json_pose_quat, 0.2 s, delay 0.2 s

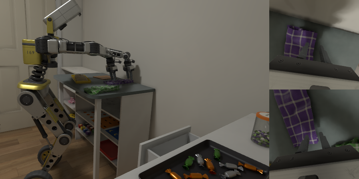R 507 139 855, 23 13 -97, 49 -87 0, 36. L 666 227 856, 23 12 -97, 49 -87 0, 36. Base. Camera 370 -1435 1142, 20 95 -23, 98 -19 7
{"right": {"position": [0.507, 0.139, 0.855], "rotation": [0.033, -0.959, -0.250, -0.127], "gripper": 0.036}, "left": {"position": [0.666, 0.227, 0.856], "rotation": [0.032, -0.959, -0.251, -0.126], "gripper": 0.036}, "base": [0.000, 0.000, 0.000]}

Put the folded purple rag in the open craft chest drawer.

{"right": {"position": [0.510, 0.146, 0.834], "gripper": 0.039}, "left": {"position": [0.665, 0.240, 0.834], "gripper": 0.042}}
